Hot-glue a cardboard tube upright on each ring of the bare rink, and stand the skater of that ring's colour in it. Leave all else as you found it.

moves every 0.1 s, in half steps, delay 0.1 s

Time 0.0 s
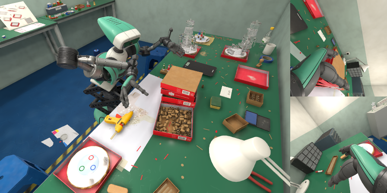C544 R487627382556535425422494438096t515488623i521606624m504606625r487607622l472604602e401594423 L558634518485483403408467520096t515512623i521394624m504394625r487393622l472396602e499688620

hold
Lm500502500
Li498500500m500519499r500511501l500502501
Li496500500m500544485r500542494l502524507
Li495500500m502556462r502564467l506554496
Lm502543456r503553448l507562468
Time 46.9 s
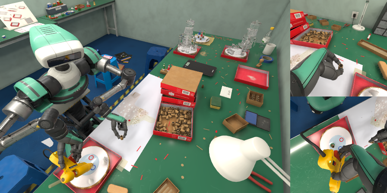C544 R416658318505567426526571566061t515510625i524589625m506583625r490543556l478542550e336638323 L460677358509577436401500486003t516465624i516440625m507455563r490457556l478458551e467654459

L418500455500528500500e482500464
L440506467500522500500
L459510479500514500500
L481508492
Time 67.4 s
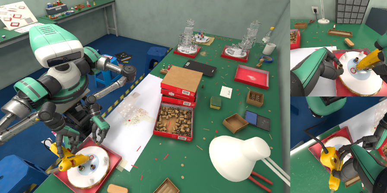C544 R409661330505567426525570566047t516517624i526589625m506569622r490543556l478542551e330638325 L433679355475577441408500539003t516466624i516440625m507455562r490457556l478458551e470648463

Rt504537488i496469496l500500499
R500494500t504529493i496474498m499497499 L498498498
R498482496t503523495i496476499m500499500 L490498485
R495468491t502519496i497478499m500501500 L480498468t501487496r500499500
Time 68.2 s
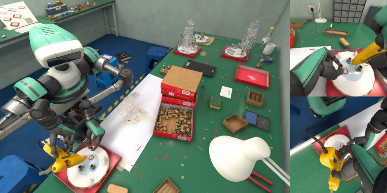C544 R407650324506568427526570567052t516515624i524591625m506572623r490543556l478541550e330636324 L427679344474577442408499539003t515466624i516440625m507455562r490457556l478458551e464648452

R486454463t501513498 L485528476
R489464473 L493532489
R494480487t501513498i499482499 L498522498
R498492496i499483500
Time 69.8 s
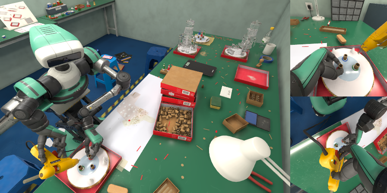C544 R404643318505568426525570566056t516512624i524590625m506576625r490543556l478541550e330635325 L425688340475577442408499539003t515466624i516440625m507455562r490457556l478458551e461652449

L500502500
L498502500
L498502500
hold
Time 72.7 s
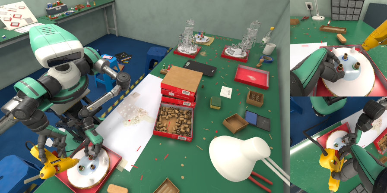C544 R404643318505568426525570566056t515512625i524590625m506576625r490543556l478541550e330635325 L425689340475577442408499539016t515475624i515432626m506457573r490459566l478460559e461653449

Lm500500502r500501501
Lm500500502r500501501l501501501
hold
L500494500
L500480500
L500462502
L505444507500502500500
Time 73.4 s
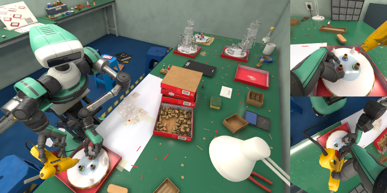C544 R404643318505568426525570566056t515512625i524590625m506576625r490543556l478541550e330635325 L425686340475577442408499539016t515475624i515432626m507457574r490460566l479461560e462651449

R501498506 L518438516500504500500e518468518
R511506523504500496500 L536450532500508500500e533472542
R523516544509500489500 L554466546498512500500e542482568
R534528565514498482500 L563480555498514500500
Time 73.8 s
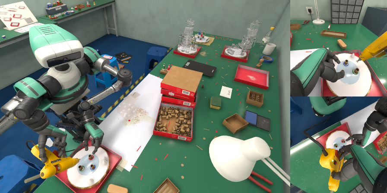C544 R406644321507569428527569568056t515512625i524590625m506576625r490543556l478541550e330635324 L430676344472577443410500543016t515475624i515432626m507457574r490460566l479461560e467647457

R539532578516498480500 L567480557498514500500
R542538584518498478500 L565484557500514502500
R544538586520498478500 L565484555500514502500e524490588
R544538586520498478500 L565486555500514500500e518486587
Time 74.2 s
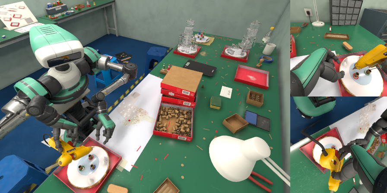C544 R415652337518574436535556575056t515512625i524590625m506576625r490543556l478541550e331637324 L444672356466576445414499552016t515475624i515432626m507457574r490460566l479461560e474646475

R542538586519498476500 L565484557498514500500e514486585
R542538586519496476500t502514498 L565484557498514500500e507490582
R544540586519496476500 L565484555500514500500e503490578
R546538585519498476500 L565484555500514500500e498488573
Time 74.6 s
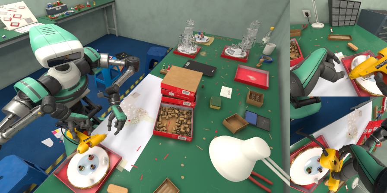C544 R425661354532578446542539582056t515512625i524590625m506576625r490543556l478541550e333641324 L457669367461576448420500560016t515475624i515432626m507457574r490460566l479461560e476643492

R544540586520498478500 L565486555498514502500e496490569
R544538586520496478500 L565484555498514502500
R544538586519496476500 L565484555500514500500
R544540586519498476500 L565486557500514500500
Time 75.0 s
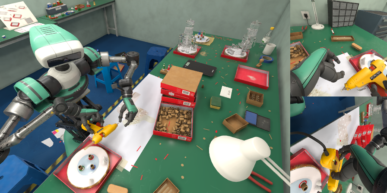C544 R435669372545579458545521587057t516511624i524590625m506576625r490543556l478541550e340648324 L470666379455575452426499568016t515475624i515432626m507457574r490460566l479461560e475641505

R544540586519498476500e537546506 L565484557498514500500
R544540586519498476500 L565486557498514500500
R544540582519498476500 L563486555500514500500
R539546572518498478500 L561486553500514500500
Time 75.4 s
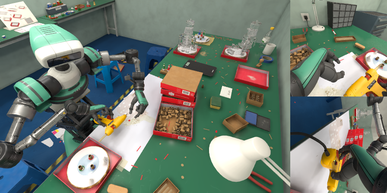C544 R444678390558575468546502589057t516511624i524590626m506576625r490543556l478541550e349659327 L484663390450575455433500575016t515475624i515432626m507457574r490460566l479461560e473642513

R529550555512498482500 L556486548500512500500
R516550534507498489500 L547490541500510500500
R508544515 L531492529500508500500
R502526504502500498500 L516496514
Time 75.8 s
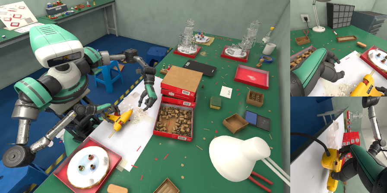C544 R450688400566571475545490589057t516511624i524589626m506576625r490543556l478541550e351669331 L494661400447574459440500580016t515475624i515432626m507457574r490460566l479461560e472643515

hold
L500498500
hold
hold
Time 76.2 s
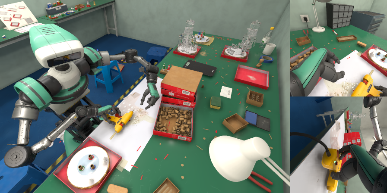C544 R450690400566571475545490589057t516511624i524589626m506576625r490543556l478541550e351669331 L496660401446574460440500580016t515475624i515432626m507457574r490460566l479461560e472643515

hold
hold
R498500500
R500504500
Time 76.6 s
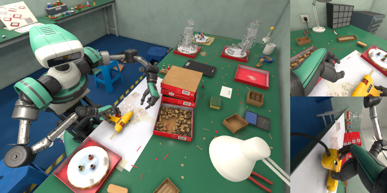C544 R450690400566571475545490589057t516511624i524589626m506576625r490543556l478541550e351669331 L496660401446574460440500580016t515475624i515432626m507457574r490460566l479461560e472643515

R500508500
R500510502
R498508502
R498508500
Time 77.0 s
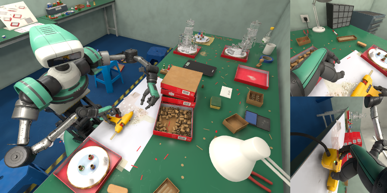C544 R450693400566571475545490589057t516511624i524589626m506576625r490543556l478541550e350670332 L496660401446574460440500580016t515475624i515432626m507457574r490460566l479461560e472643515

R500508500500500498500
R500510500
R500510500
R500496500
